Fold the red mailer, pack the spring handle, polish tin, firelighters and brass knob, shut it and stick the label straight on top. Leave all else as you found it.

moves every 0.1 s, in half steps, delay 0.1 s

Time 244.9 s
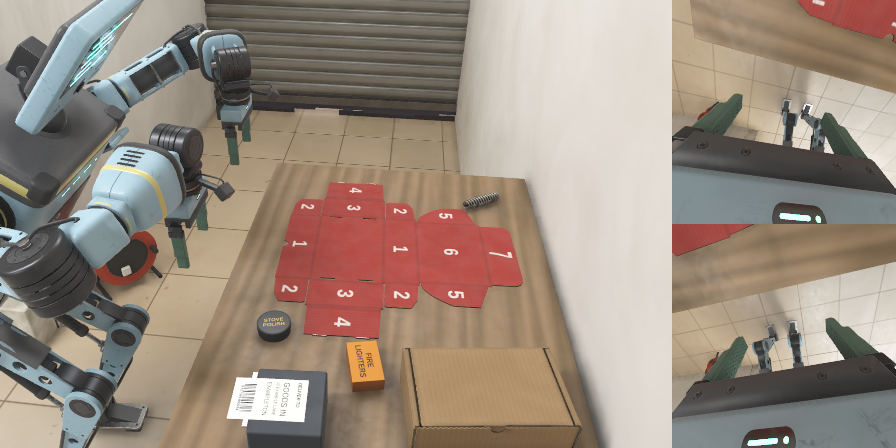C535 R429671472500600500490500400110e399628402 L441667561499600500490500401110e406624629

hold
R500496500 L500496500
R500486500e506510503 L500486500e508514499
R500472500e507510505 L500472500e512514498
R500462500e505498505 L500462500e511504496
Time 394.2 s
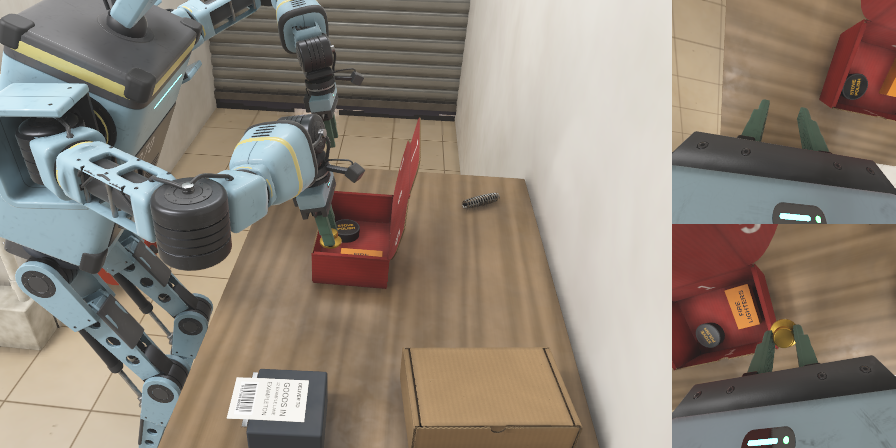C535 R496665474524597496487499401027e453608405 L496662565518598498487500401041e456584634

R541518593e548510588
R541516593e542510589
R541514595e537510594
R541518593e530514597
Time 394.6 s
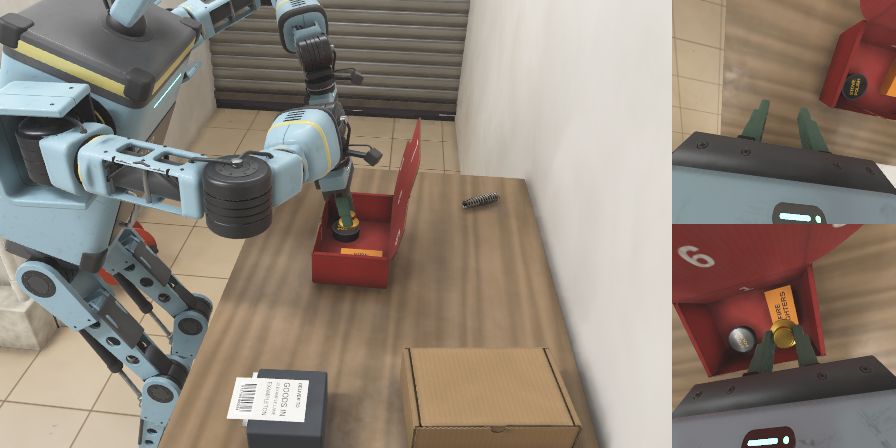C535 R505669495524597496487500401027e464610425 L496662565518598498487500401041e456584634

R543516593e522512598
R541516593e515512601
R538514586e508512598
R525508552e503506561
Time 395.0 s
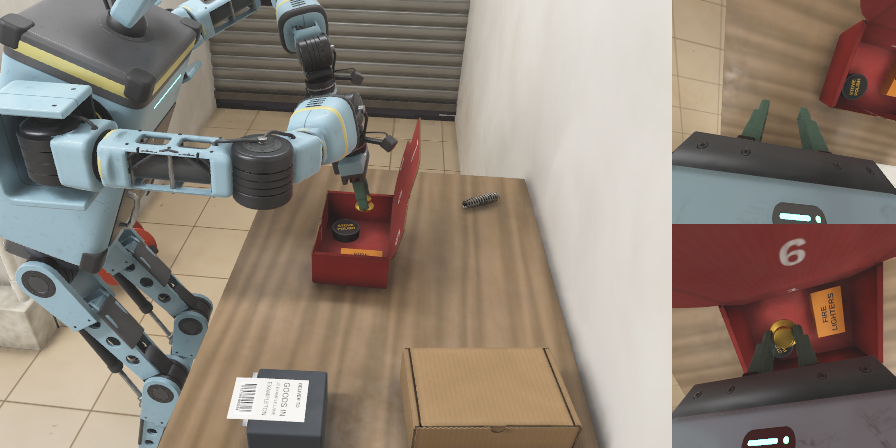C535 R514673516524597496487500401027e469613448 L496662565518598498487500401041e456584634

hold
hold
R501498496
hold
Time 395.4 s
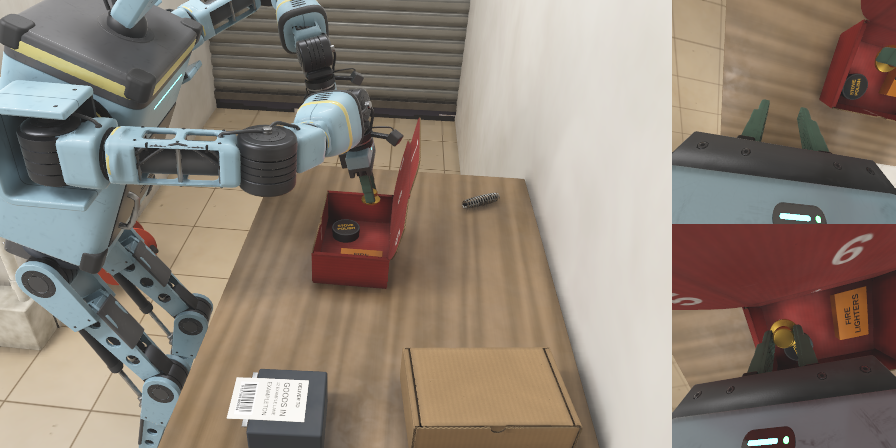C535 R517674523524597497487500401027e470614456 L496662565518598498487500401041e456584634

hold
R500536500
R500572498
R500586500
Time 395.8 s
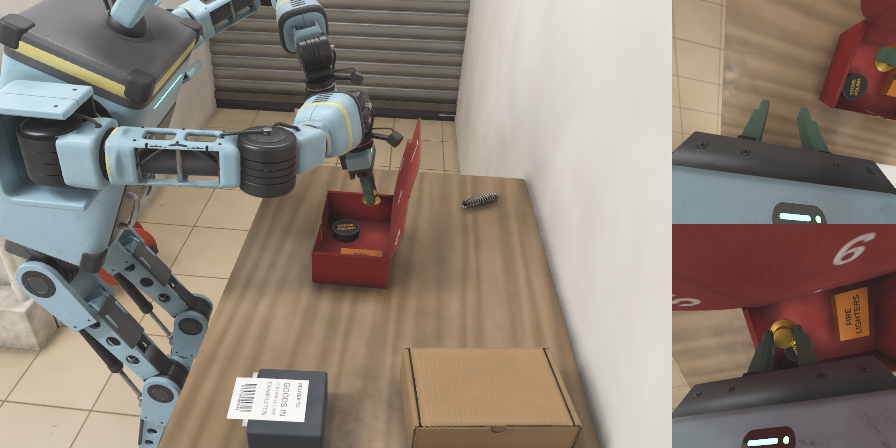C535 R517677523524597497487500401027e470615456 L496662565518598498487500401041e456584634

R502578500
R500564500e494530511
R500546500e495518509
R500524500
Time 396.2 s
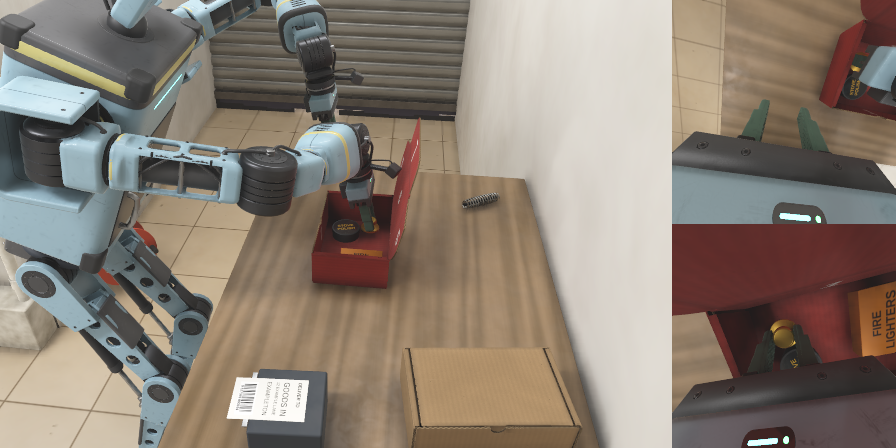C535 R518694523524597497487500401027e468625458 L496662565518598498487500401041e456584634

R500508500500500500511
hold
hold
hold
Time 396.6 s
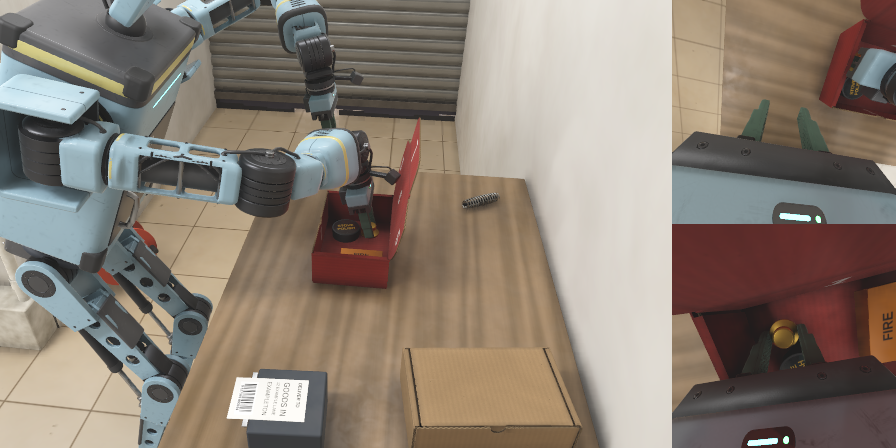C535 R518697523524597497487500401038e468626459 L496662565518598498487500401041e456584634

R500494500
R500456500
R500414500
R498394500500498500500
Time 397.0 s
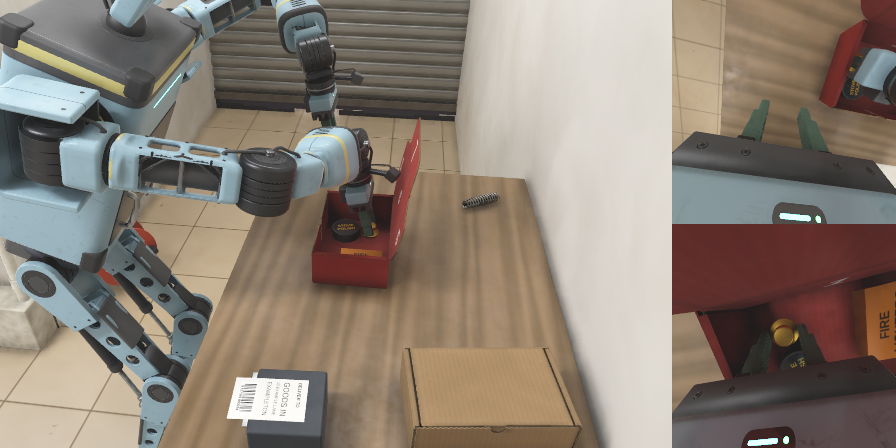C535 R518693523524597497487500401038e468624458 L496662565518598498487500401041e456584634

R492400499500494502500e507442483
R482424495500482502500
R471452492499470504503
R465470491499466506500
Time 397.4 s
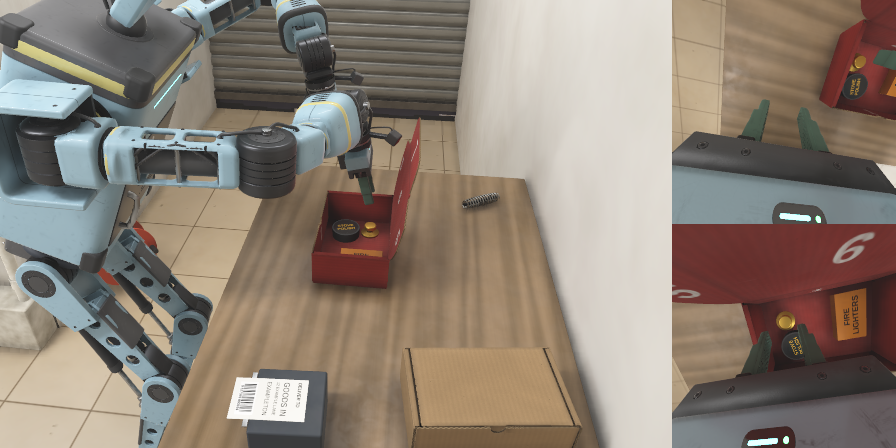C535 R516673522524597498494500400038e470613454 L496662565518598498487500401041e456584634

R465476491499464506500
R467478491499464504500
R467478491499464504500
R465478491499464506500
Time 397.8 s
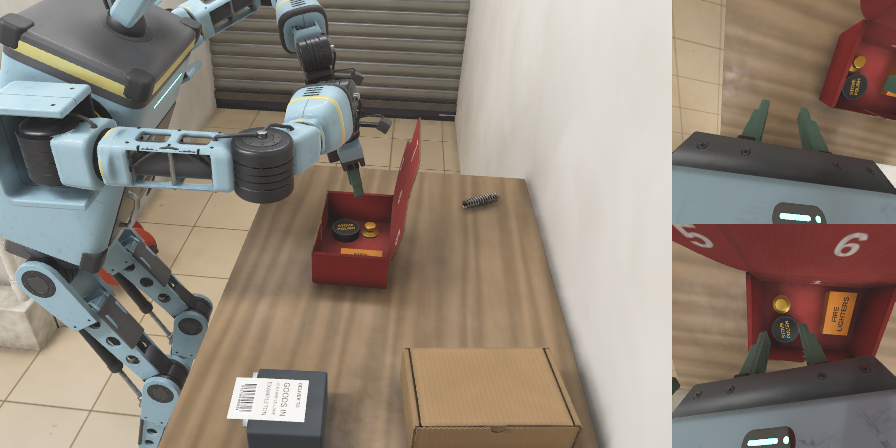C535 R508666520520598504521499402041e469610446 L496662565518598498487500401041e456584634

R467480491497468506500e497484479
R481488495497480504500
hold
hold
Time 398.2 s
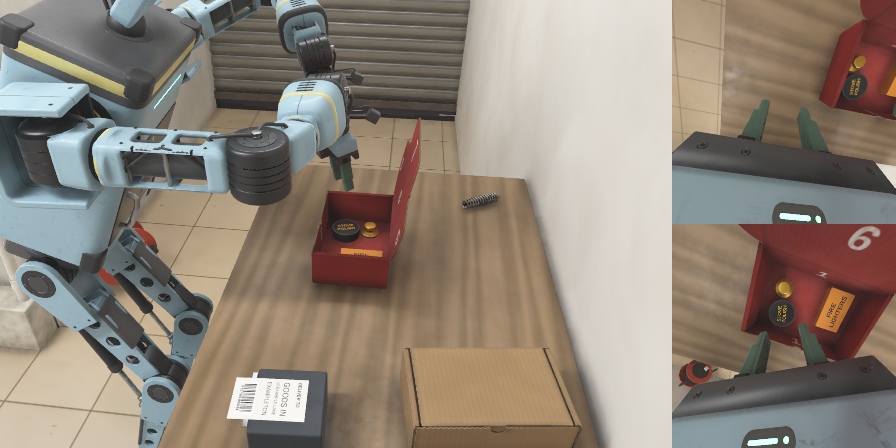C535 R502662518516598507543499410041e469608441 L496662565518598498487500401041e456584634

hold
B500500499
B501500493
B502501481
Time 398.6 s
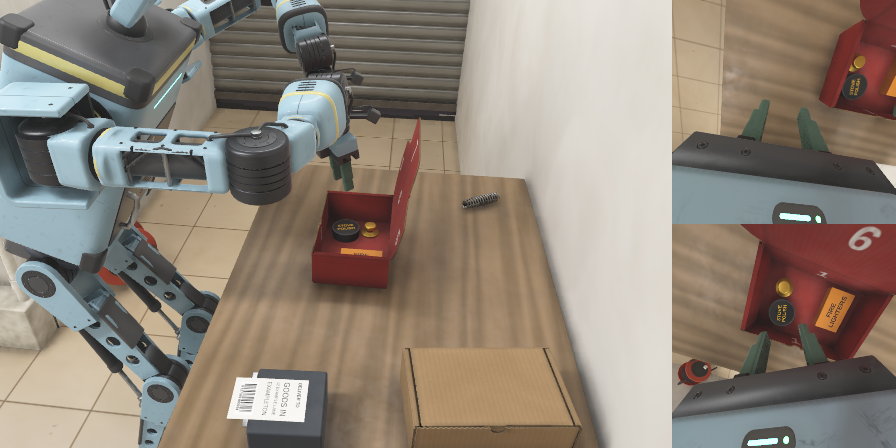C535 R502662518516599507543499410041e469608441 L496662565518598498487500401041e456584634

B503502466
B504503453
B505503444
B506503436
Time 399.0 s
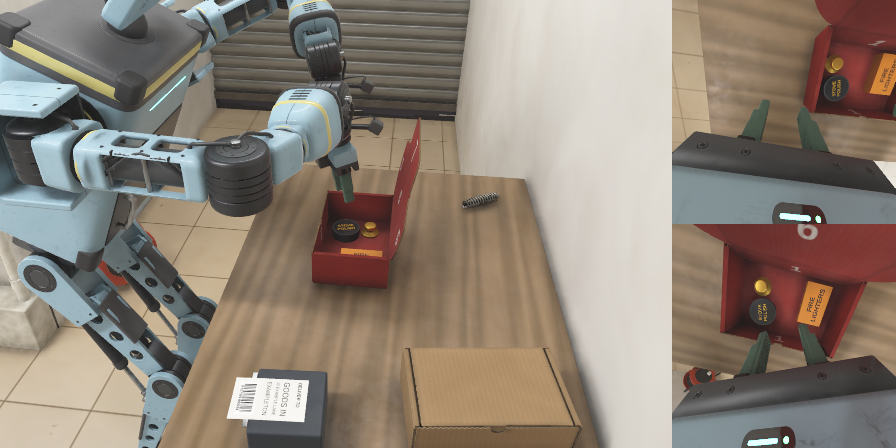C535 R502662505516599505532499405041e462608434 L502662552518598496476500403041e468584626

B507504430
B507504427
B507504428
R498500500 B507504431
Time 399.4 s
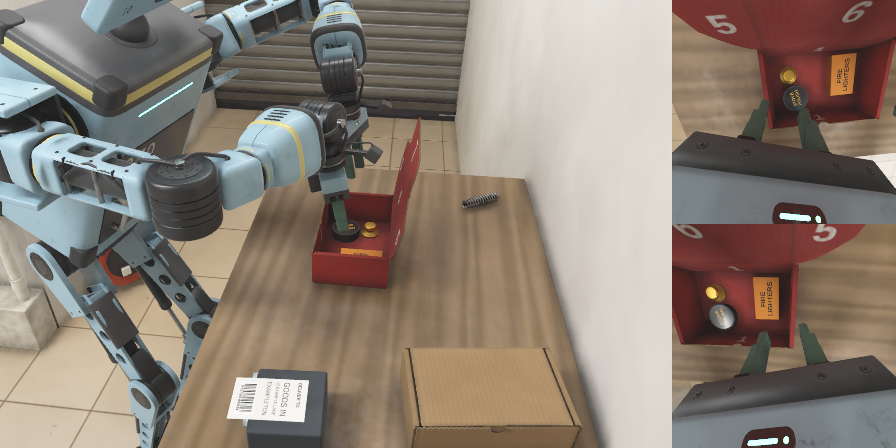C535 R499662479517599501511499401041e445608419 L509662525516598492455500411041e491584606

B506503437
B505503445
B504502456
B503502468
